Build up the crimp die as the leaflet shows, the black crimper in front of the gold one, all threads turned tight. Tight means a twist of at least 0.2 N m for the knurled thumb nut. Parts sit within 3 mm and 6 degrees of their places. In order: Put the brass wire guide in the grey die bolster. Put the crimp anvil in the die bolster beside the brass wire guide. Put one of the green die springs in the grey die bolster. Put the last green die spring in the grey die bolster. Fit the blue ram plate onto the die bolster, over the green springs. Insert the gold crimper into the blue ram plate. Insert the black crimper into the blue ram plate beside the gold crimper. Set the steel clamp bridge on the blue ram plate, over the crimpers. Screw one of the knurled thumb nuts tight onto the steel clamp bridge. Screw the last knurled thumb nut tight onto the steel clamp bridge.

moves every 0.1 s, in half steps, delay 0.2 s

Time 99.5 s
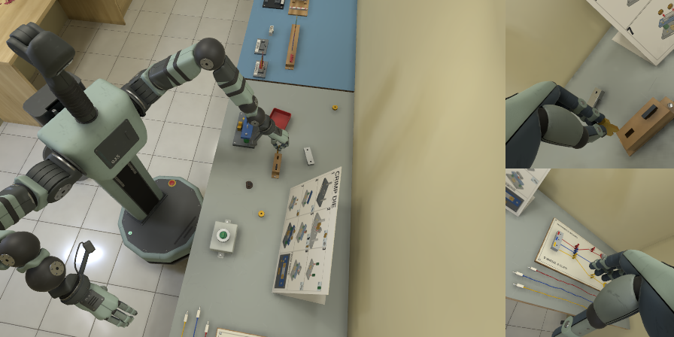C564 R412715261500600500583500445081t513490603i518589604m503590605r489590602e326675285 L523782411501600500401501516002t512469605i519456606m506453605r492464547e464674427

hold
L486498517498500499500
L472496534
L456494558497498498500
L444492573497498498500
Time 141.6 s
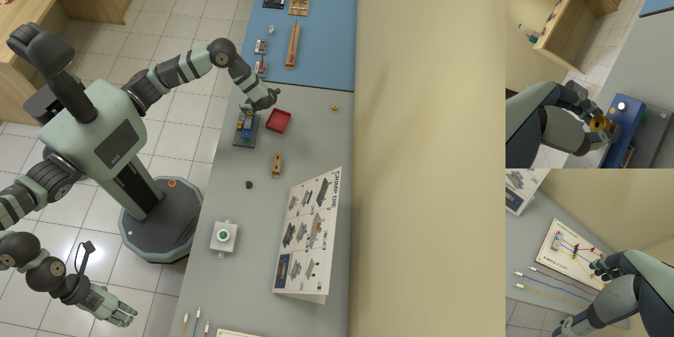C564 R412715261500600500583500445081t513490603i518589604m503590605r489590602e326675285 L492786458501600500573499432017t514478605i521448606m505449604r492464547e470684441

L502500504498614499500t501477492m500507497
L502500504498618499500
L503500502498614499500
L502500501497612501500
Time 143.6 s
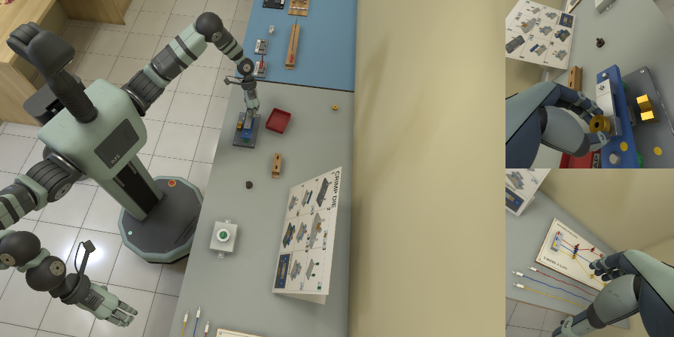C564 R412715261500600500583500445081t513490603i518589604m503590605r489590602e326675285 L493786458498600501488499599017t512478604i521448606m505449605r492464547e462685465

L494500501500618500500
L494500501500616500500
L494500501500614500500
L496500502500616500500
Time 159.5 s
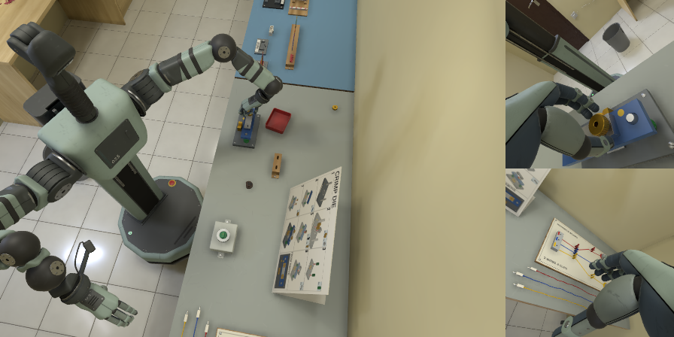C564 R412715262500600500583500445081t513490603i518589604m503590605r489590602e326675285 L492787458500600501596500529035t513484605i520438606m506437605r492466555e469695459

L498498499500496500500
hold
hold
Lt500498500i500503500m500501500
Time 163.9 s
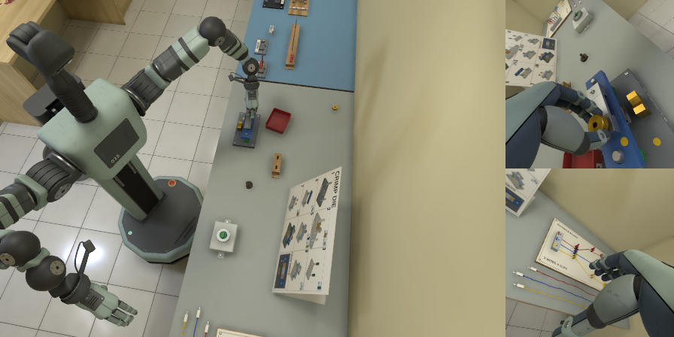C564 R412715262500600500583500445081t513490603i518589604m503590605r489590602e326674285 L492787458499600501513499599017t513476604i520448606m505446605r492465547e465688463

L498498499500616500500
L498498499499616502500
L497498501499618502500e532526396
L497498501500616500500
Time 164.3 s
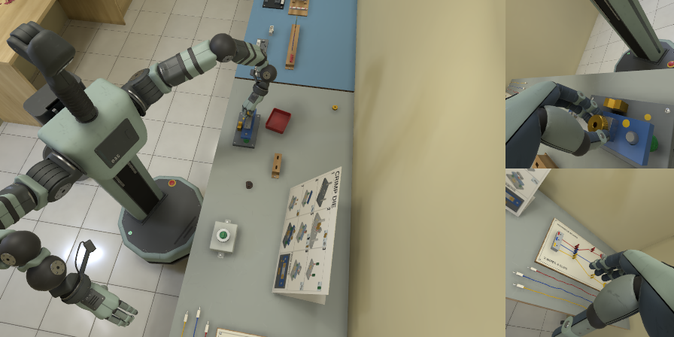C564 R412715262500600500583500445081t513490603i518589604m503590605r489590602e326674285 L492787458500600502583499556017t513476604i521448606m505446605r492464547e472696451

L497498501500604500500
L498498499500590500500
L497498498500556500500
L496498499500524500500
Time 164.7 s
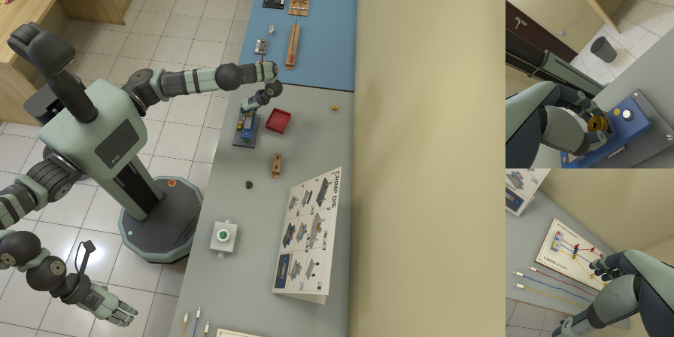C564 R412715261500600500583500445081t513490603i518589604m503590605r489590602e326675285 L493787458501600501599499484017t512476604i521449606m505445605r492464547e475702423

hold
hold
L498498499500498500500t500483494i497510496m500507497
L498498499500496500500t500493498i499504499m500503499
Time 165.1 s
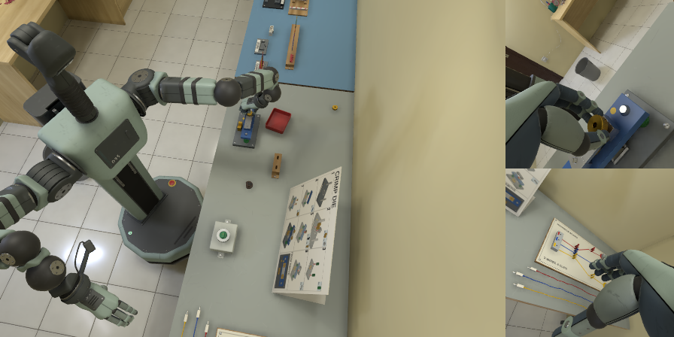C564 R412715262500600500583500445081t513490603i518589604m503590605r489590602e326675285 L492787458501600501596499473017t512476604i521449606m505445605r492464547e475704417

Lt500501500i501500500m499500500
L496498499500496500500i501500500m500499500
L497498501500496500500i500499500
L497500501500490500500t499500500m500499500
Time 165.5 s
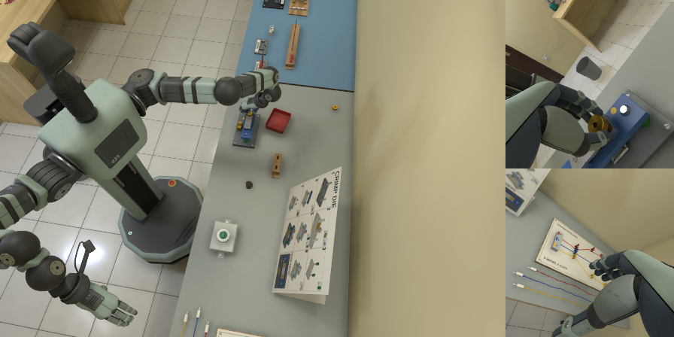C564 R412715261500600500583500445081t513490603i518589604m503590605r489590602e326675285 L492787458501600501597499475020t513478604i522447606m504444605r492464547e475704418

L497500501500464500500t500502500i499498500m500498500
L497500501500436500500t500506500i500493499m500494500r500501502e502466608
L499498502501410498500t500507500i499489499m501493500r500501504
L499498502501394498500t500504500i499491499m501495500r500501504
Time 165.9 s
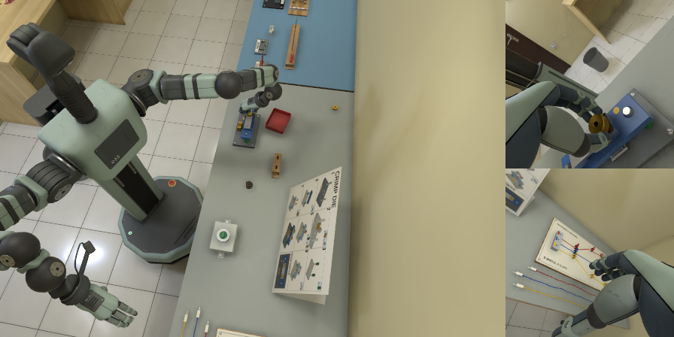C564 R412715261500600500583500445081t513490603i518589604m503590605r489590602e326675285 L492787458500600502600500499025t512481605i521444606m504442605r492464548e475700430

L499498502500384500500i499496500m501499500r500501505
L497498501500382500500i499500500r500501504
L497498498500386500500r500501503
L497498498502384501500i500501500r500501502
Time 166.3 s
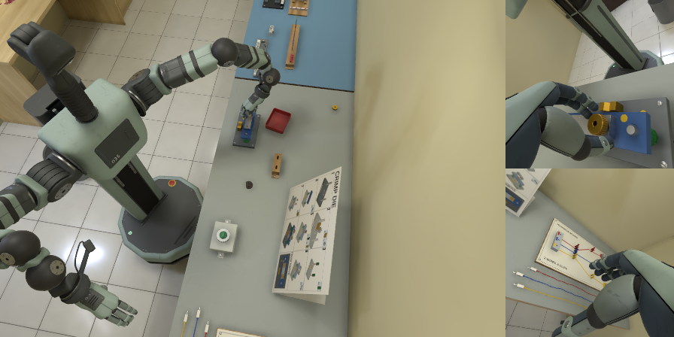C564 R412715262500600500583500445081t513490603i518589604m503590605r489590602e326675285 L493787458500600501570499572036t512485605i520436605m506437605r492466553e470694456

L498498499500384500500
L499498502500386500500e460454534
L499500502502386501500
L499500502503384499500
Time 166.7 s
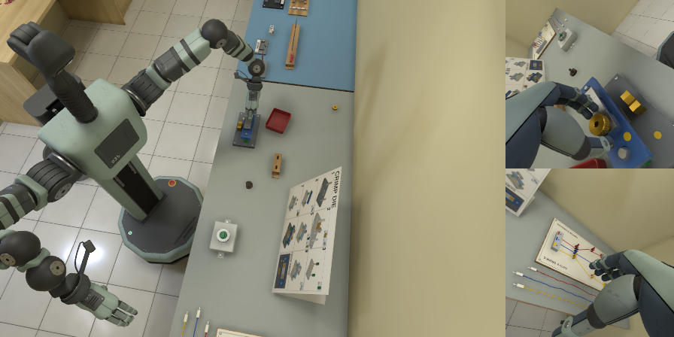C564 R412715261500600500583500445081t513490603i518589604m503590605r489590602e326674285 L493787458498600500492500600035t512485605i520437605m506438605r492466555e462685466

L499498502503384499500
L499496502503384499500
L499498502501384498500
L499498502501388498500
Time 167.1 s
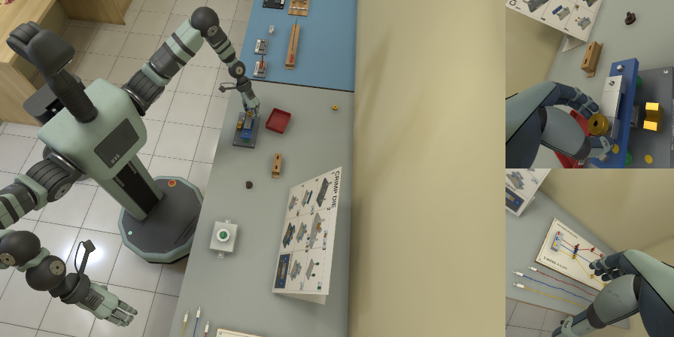C564 R412715261500600500583500445081t513490603i518589604m503590605r489590602e326674285 L493787459498600499420499560035t512485605i520437605m506438605r492467555e456676466

L499498502503402499500e506474448
L500498500502416501500
L500498500500424500500
L499500502501422498500e521494430
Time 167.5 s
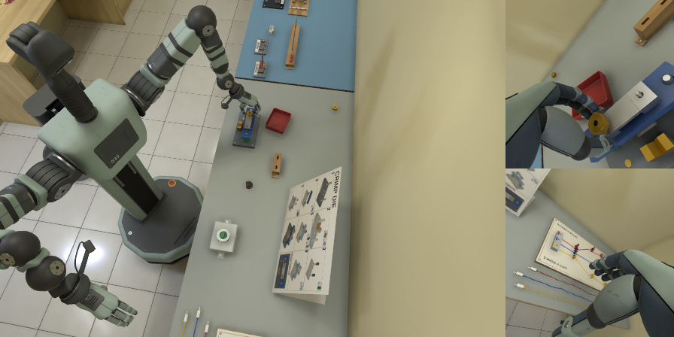C564 R412715261500600500583500445081t513490603i518589604m503590605r489590602e326675285 L493787458499600498400499492035t512485605i520437605m506438605r492467555e457670456

L497500501503420499500e517504453
L499496502503418499500
L499496504502408501500e526516419
L499498504501400498500
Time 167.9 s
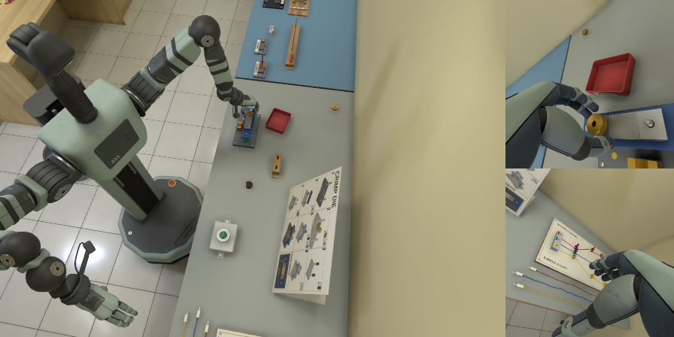C564 R412715261500600500583500445081t513490603i518589604m503590605r489590602e326675285 L493787458500600498419499441035t512485605i520437605m506438605r492467555e461670443

L498500503501392498500
L498500503503388499500
L499498502503384499500e520534499
L498498503500382500500
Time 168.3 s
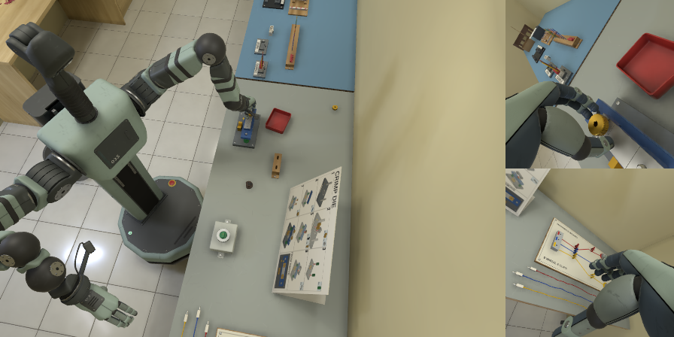C564 R412715261500600500583500445081t513490603i518589604m503590605r489590602e326675285 L493787458501600499482499402035t512485605i520437605m506438605r492467555e465675431

L496500502500382500500
L496500502502384501500
L497500501500384500500
L497500501500384500500
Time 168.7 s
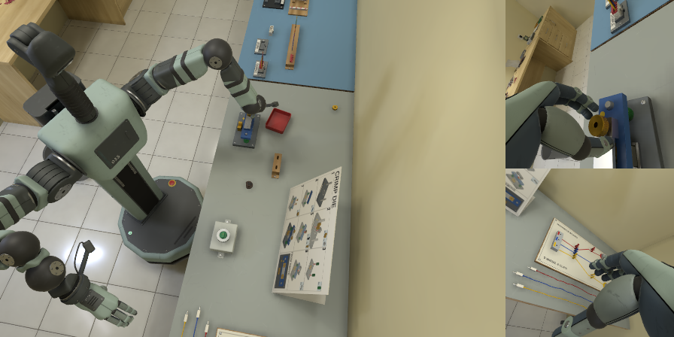C564 R412715261500600500583500445081t513490603i518589604m503590605r489590602e326675285 L493787458502600501562499422035t512485605i520437605m506438605r492467555e470683436

L497500501500386500500
L497500501500386500500
L496500502500394500500
L496498502500412500500
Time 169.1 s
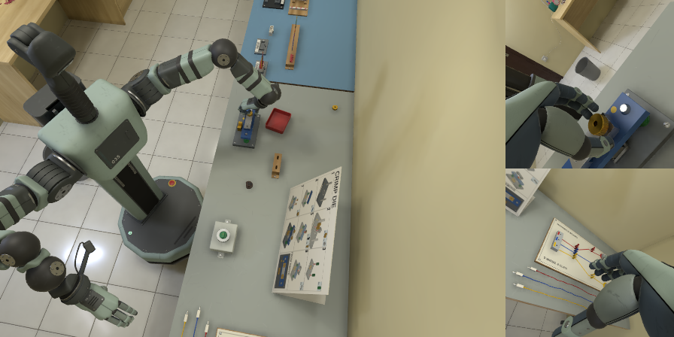C564 R412715261500600500583500445081t513490603i518589604m503590605r489590602e326675285 L493787458501600502600499495035t512485605i520437605m506438605r492467555e471692450

L497498501500442500500
L498498499500476500500
hold
hold
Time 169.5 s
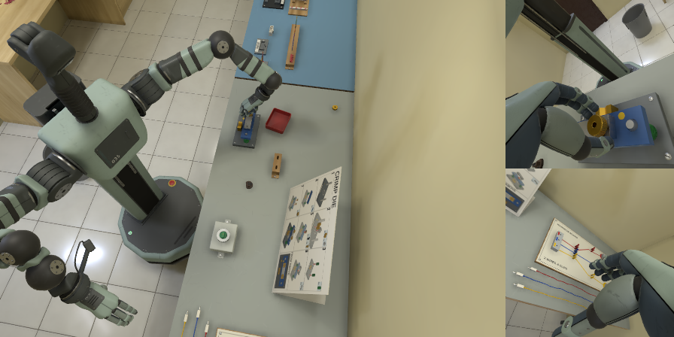C564 R412715262500600500583500445081t513490603i518589604m503590605r489590602e326675285 L492787459500600502592499539035t512485605i520437605m506438605r492467555e468697462

hold
hold
Lt500497500i500502500m500502500
Lt500495500i500504500m500504500
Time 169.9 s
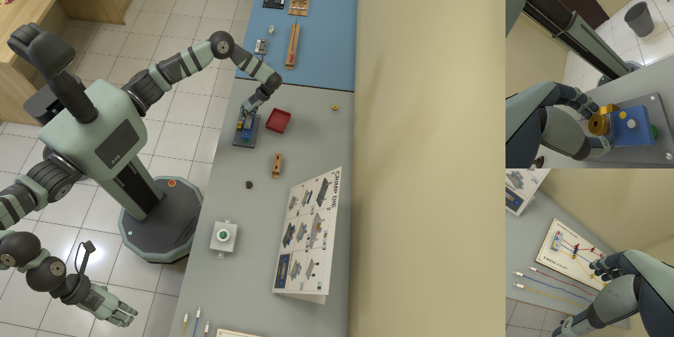C564 R412715261500600500583500445081t513490603i518589604m503590605r489590602e326675285 L492787458500600502592499538035t512485605i520437605m506438605r492467555e468697462

Lt500495500i500504500m500504500
Lt500495500i500504500m500504500
Lt500496500i500504500m500504500
Lt500496500i500504500m500504500
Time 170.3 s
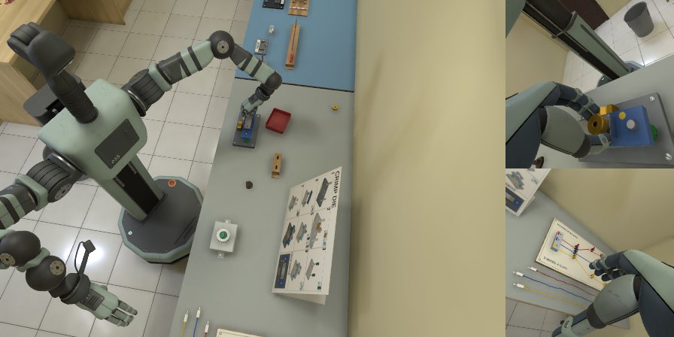C564 R412715261500600500583500445081t513490603i518589604m503590605r489590602e326675285 L492787458500600502592499538026t512480605i520441605m506442605r492467555e468697462

Lt500496500i500504500m500504500
Lt500501500i500504500m500499500
Lt500501500i500503500m500499500
Lt501492498i499502499m499504499
Lt501484496i499505498m499508498r500500498
Lt501486496m500507498
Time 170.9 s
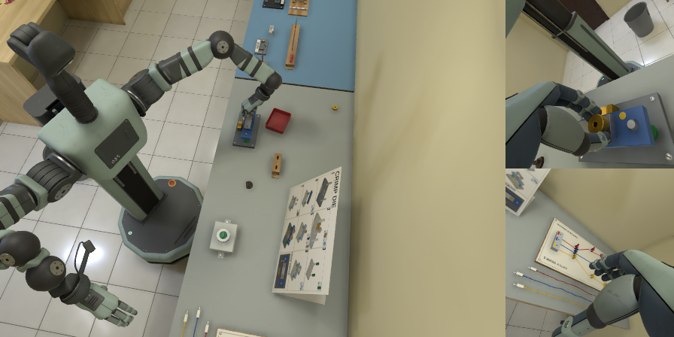C564 R412715261500600500583500445081t513490603i518589604m503590605r489590602e326675285 L492787458500600502592499538021t513478605i520446605m505444605r492467555e468697462

L497498501500510500500t501485496i499507498m500507497r500500497
L497498501500538500500
L496498499500570500500m500508497r500500498
L497498498498596499500t501485495r500500498
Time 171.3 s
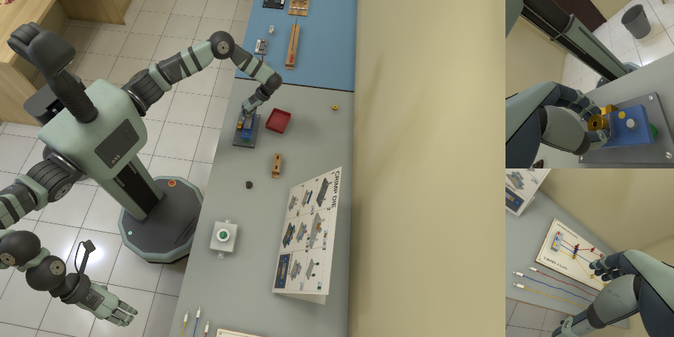C564 R412715262500600500583500445081t513490603i518589604m503590605r489590602e326675285 L492787459500600502596499527018t513476605i520446605m505445605r492466552e470696459

L497498501498610499500t500484495r500500498
L497498501500618500500t500482494i499508498r500500498
L496498502500620500500t500481494m499509497r500500498
L496498502500618500500t500481493i499509497m499509496r500499498
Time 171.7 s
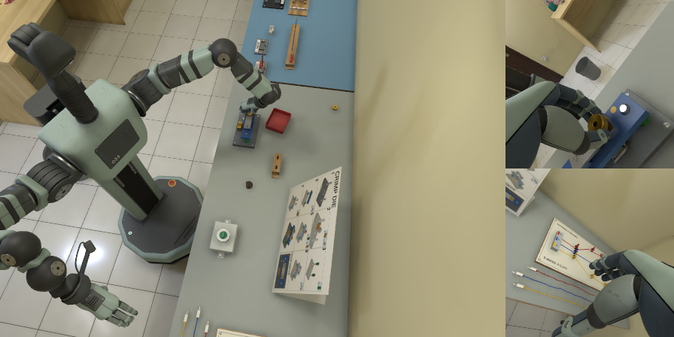C564 R412715261500600500583500445081t513490603i518589604m503590605r489590602e326675285 L493787458502600501588499453018t514476604i520446605m506445605r492466550e471688442

L496498502500616500500t500479493m499510496
L498498503500616500500m500509496r500499499
L498498503497618501500r500499499
L498498503497618501500t500479492
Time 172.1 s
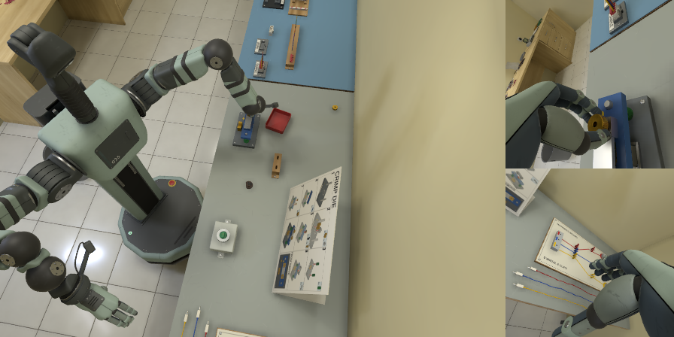C564 R412715261500600500583500445081t513490603i518589604m503590605r489590602e326675285 L493787458502600500522500402017t513476605i520447605m505446605r492465548e467679433

L498498503498616499500
L499498502498610499500
L499500502498604499500e482478545
L498500503498594499500e484482530
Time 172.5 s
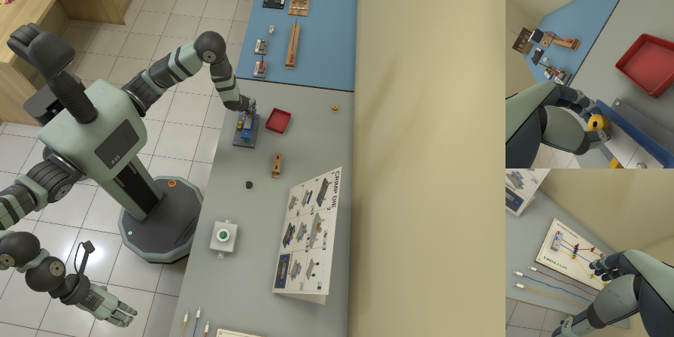C564 R412715261500600500583500445081t513490603i518589604m503590605r489590602e326675285 L493787458500600499443499418017t514475604i520447605m505445605r492465547e463673437

L498500503498584499500e489490527
L499500502498580499500e496502531
L501498503497580501500t499480493r500499499e497512551
L501498503496582499500
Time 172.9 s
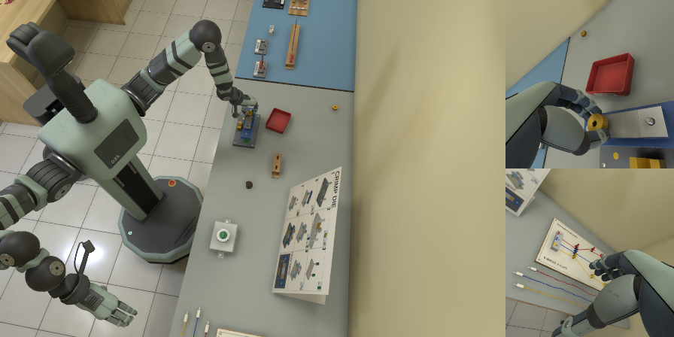C564 R412715261500600500583500445081t513490603i518589604m503590605r489590602e326675285 L492787458499600499405499468017t513475604i520446605m505445605r492465547e461670443

L501498503497584498500
L501500503497596498500
L502500501498612499500
L500498500498618499500
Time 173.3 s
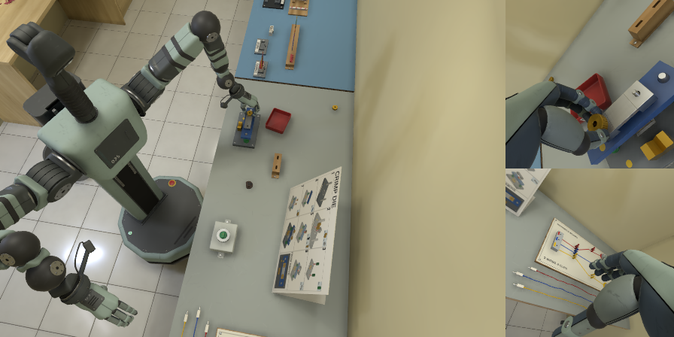C564 R412715262500600500583500445081t513490603i518589604m503590605r489590602e326675285 L492787458499600499405499530017t513475604i520446605m505445605r492464547e459674458

L500500500497620501500
L500500500497618501500e517544518
L497498501497616501500
L497498501497604501500
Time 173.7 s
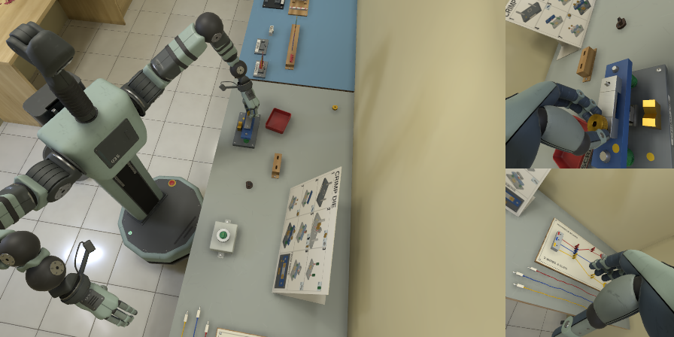C564 R412715261500600500583500445081t513490603i518589604m503590605r489590602e326675285 L492787458498600501460499592017t513476604i520447605m505445605r492464547e462682464

L498498499500586500500
L498498499500550500500
L497498501500518500500
L497498501
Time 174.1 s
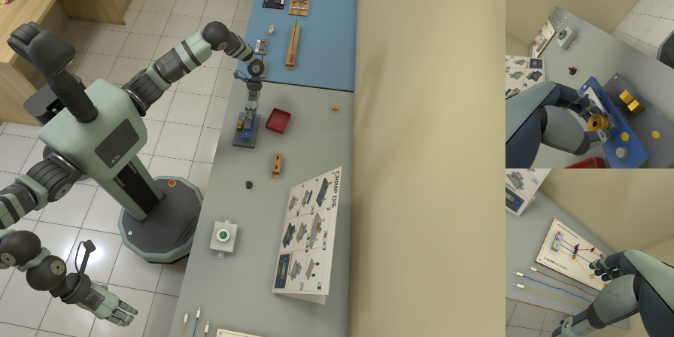C564 R412715261500600500583500445081t513490603i518589604m503590605r489590602e326675285 L492787458499600501519499598017t514476604i520446605m505446605r492464547e466689462

Lt497480492
hold
hold
L498498499
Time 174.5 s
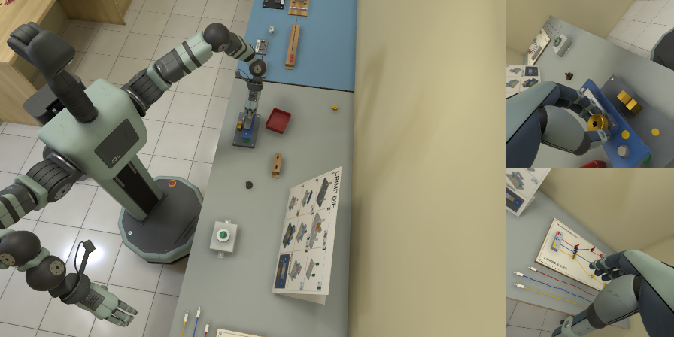C564 R412715262500600500583500445081t513490603i518589604m503590605r489590602e326675285 L492787458499600501520499598017t514475604i520446605m505445605r492464547e466689462

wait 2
L498498499500524500500
L497498498500552500500
L498498499500578500500
L497496498498598499500
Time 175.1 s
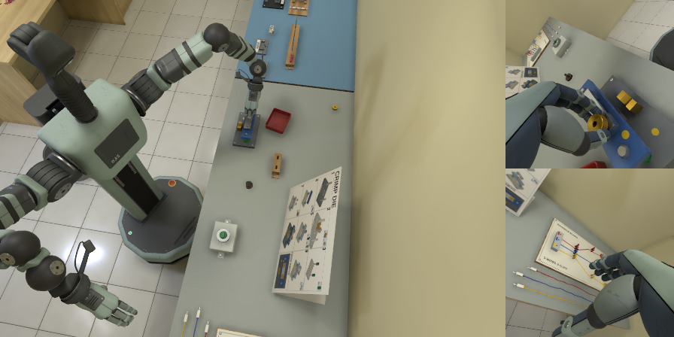C564 R412715262500600500583500445081t513490603i518589604m503590605r489590602e326675285 L492787458499600501530499595017t514476604i520446605m505446605r492464547e467691461

L497496498498604499500t496480493
L497498498500598500500e526516426
L496498499500562500500t492480493
Lt489480493
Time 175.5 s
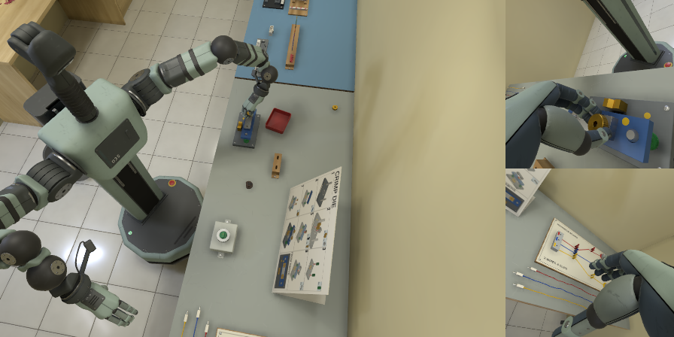C564 R412715262500600500583500445081t513490603i518589604m503590605r489590602e326675285 L493787458500600501584499555017t518475604i520446605m505447604r492464547e473696448

L495498504500504500500
Li498512497m500505498
L496498502500504500500
L496498502500524500500
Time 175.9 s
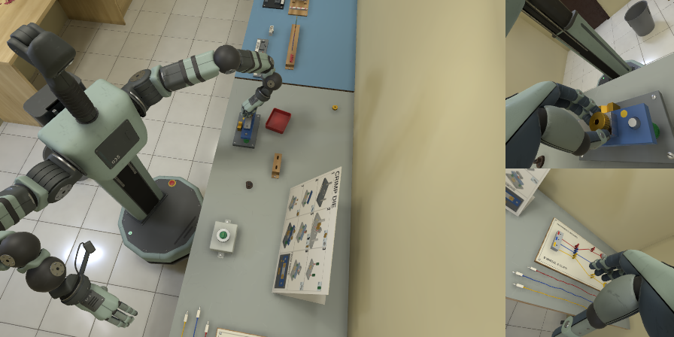C564 R412715261500600500583500445081t513490603i518589604m503590605r489590602e326675285 L493787458500600501592499538017t513476604i520445605m505448604r492464547e474696446

L496498502500546500500
L496498502500556500500e508506423
L496498502500556500500
L496498507503536499500t502483494i499517494m501505498
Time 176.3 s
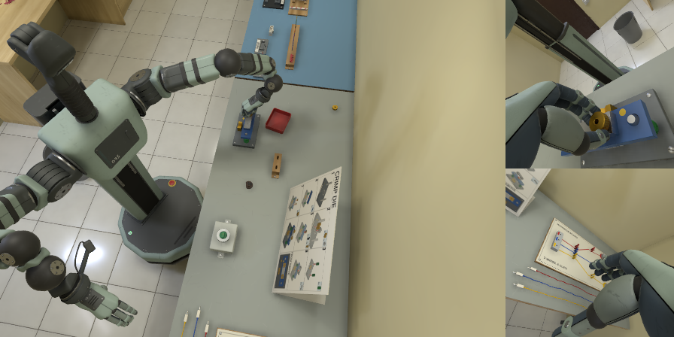C564 R412715261500600500583500445081t513490603i518589604m503590605r489590602e326675285 L493787457500600501599500517016t510474604i519443606m504449604r492464547e475698436

Lt510484495i499513496m500505498
Lm500504499
Lm500504499
Li498512496m500503499
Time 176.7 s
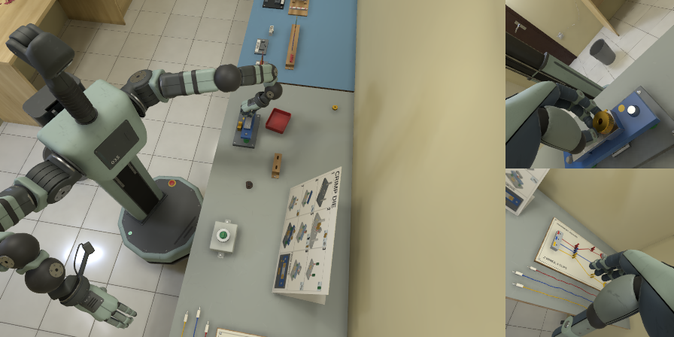C564 R411715261500600500583500445081t513490603i518589604m503590605r489590602e326675285 L492787456500600501600500495003t504466601i520446605m505454602r492464547e475699428

L499498512t509494498i499507498m500498500r500501502
Lt508508502i500497500m500488502r500502505
L498496513t506518503i500491500m500482503r500501506
Lt507519503i500490500m500484503r500500506
L499496509t509517502m500491501r500501505
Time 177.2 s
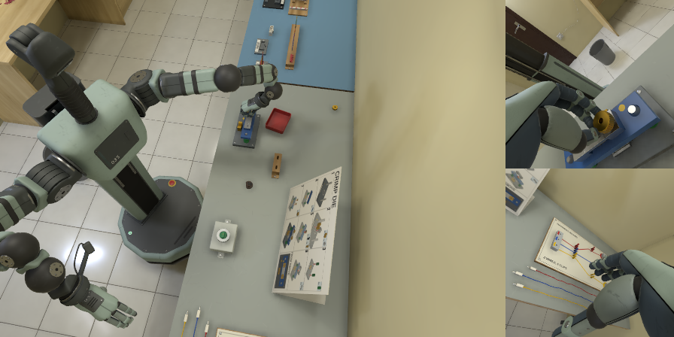C564 R412715261500600500583500445081t513490603i518589604m503590605r489590602e326675285 L492787456500600501600500495011t505470602i520444605m505448604r492465550e475699428

L499496504t506508500i500497500
L500488500t502502500
L501478498498498499500t500498500
L509466494498484499500t499498500
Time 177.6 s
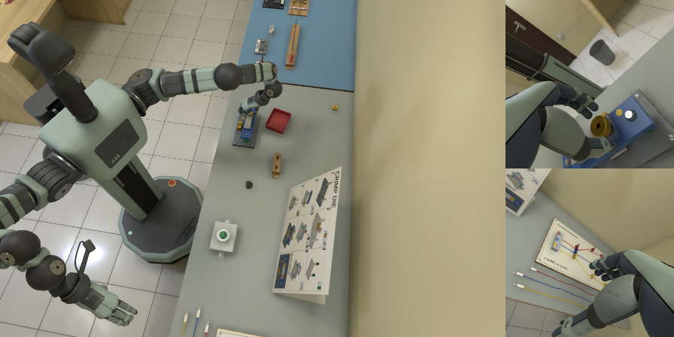C564 R412715262500600500583500445081t513490603i518589604m503590605r489590602e326675285 L492786458500600502600500496040t514488605i520435606m505436605r492466556e475698428

L518462488500466500500
L531478480498446499500
L539498474498434499500
L540506476498436499500
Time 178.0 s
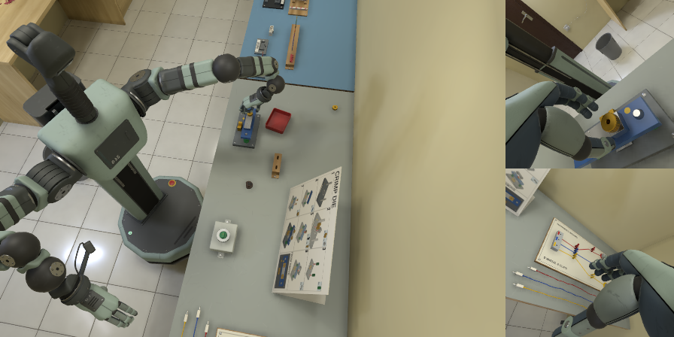C564 R412715261500600500583500445081t513490603i518589604m503590605r489590602e326675285 L495779456501600501599499513038t513486605i520435606m505436605r492466556e473692441

L533506479498448499500
L521504483498462499500
L512502489500476500500
L503500495500488500500
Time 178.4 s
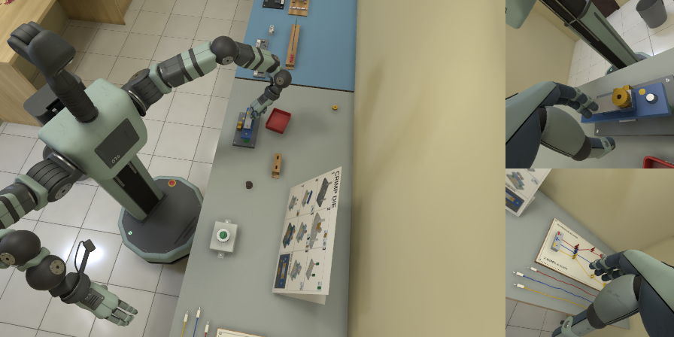C564 R412715262500600500583500445081t513490603i518589604m503590605r489590602e326675285 L503781451501600500585499552038t513486605i520435606m505436605r492466556e471696456

L498500499
hold
hold
B499502499
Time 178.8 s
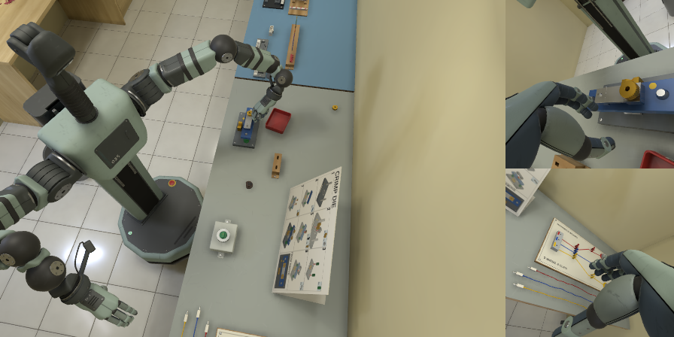C564 R412715261500600500583500445081t513490603i518589604m503590605r489590602e326675285 L505781450501600500580499559038t513486605i520435606m505436605r492466556e470696457

B497507498
B495516496
B492525493
B489533491
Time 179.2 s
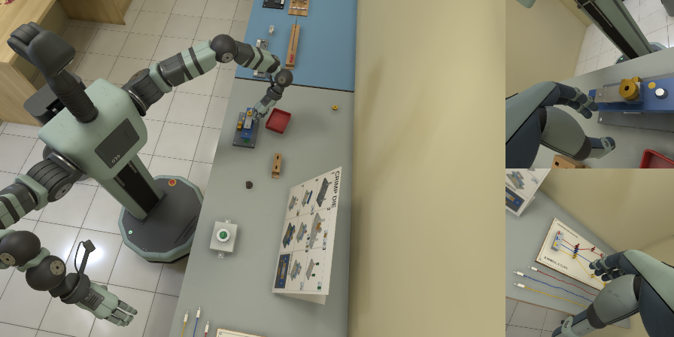C564 R411716263500600500583500444081t513490603i518589604m503590605r489590602e326675288 L505781451501600501581499559038t513486605i520435606m505436605r492466556e471696459

B486541489
B485548487
B483553485
B481557484
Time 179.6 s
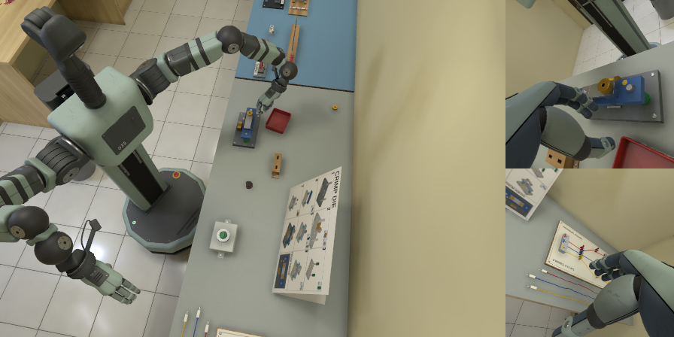C564 R412715279500600500581500442081t513490603i518589604m503590605r489590602e328675306 L512781464501600500583499556038t513486605i520435606m505436605r492466556e478696472

B480561483
B480564482
B479567481
B478568481
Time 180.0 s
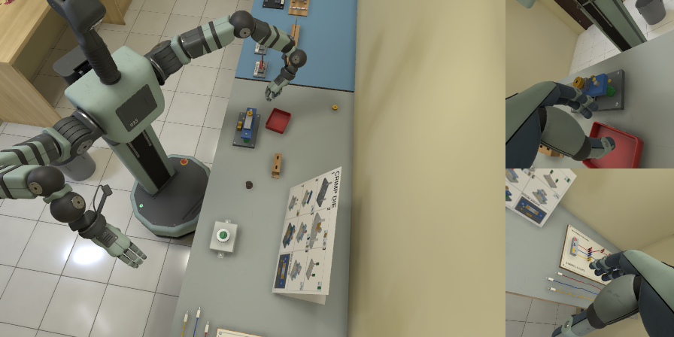C564 R413715302500600500578500438081t513490603i518589604m503590605r489590602e330675333 L522781482501600500585499552038t513486605i520435606m505436605r492466556e489696492

B478567481
B479565482
B480562483
B481559484
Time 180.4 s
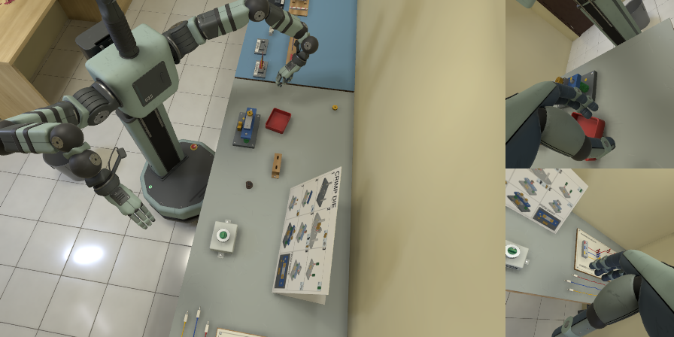C564 R417715329500600500575500434081t513490603i518589604m503590605r489590602e335675364 L535781502500600500588500547038t513486605i520435606m505436605r492466556e502696513

B483554485
B485547487
B487541488
B489534490
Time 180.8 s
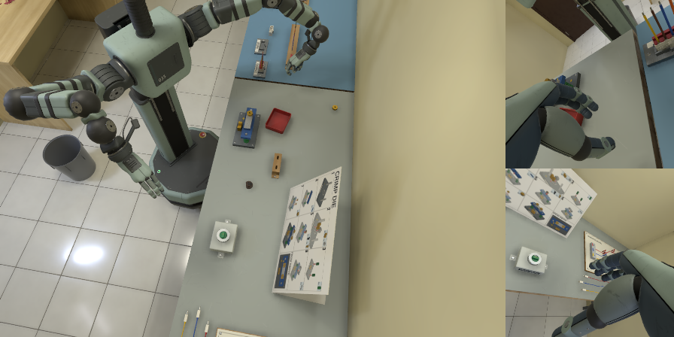C564 R421715349500600500572500430081t513490603i518589604m503590605r489590602e341675388 L547781517500600500590500543038t513486605i520435606m505436605r492466556e514696530

B491526493
B494517495
B497509498
hold
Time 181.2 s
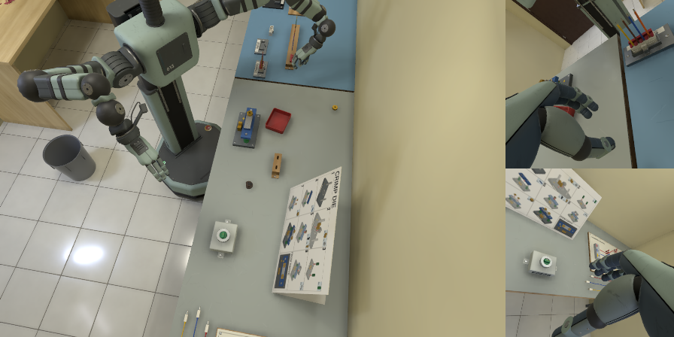C564 R423715360500600500570500429081t513490603i518589604m503590605r489590602e344675400 L553781525500600500591500541038t513486605i520435606m505436605r492466556e520696538

hold
hold
hold
hold
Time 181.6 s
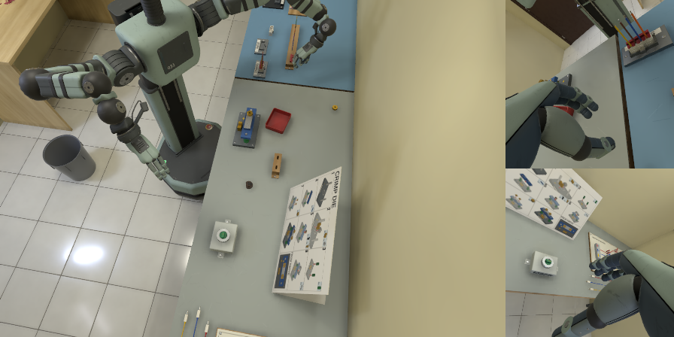C564 R423715359500600500570500429081t513490603i518589604m503590605r489590602e344675401 L553781524501600500591499541038t513486605i520435606m505436605r492466556e521696539

L507504493500484500500t500502500i500498500m500498500
R497500501 L518508481500462500500t500505500i500495500m500494500
L530514467500438500500m500495500
L539518456501420498500
